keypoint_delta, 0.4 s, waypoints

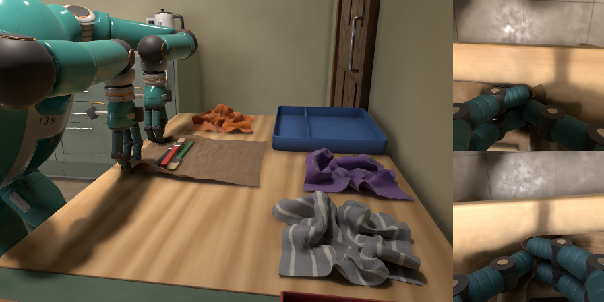R -224 304 801, 0 100 1, 17 -1 98, 0, tips 0 -4 139, 12 7 143, -12 8 143. L -187 303 1003, 1 100 0, 18 0 98, 0, tips 0 3 138, 12 -8 143, -12 -8 143. Base. Camera 318, 0 32 95, 100 1 0

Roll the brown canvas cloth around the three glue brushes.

R500500504t500510497i500490496m500489497 L500500496t500496500i500508498m500508497 B500500500
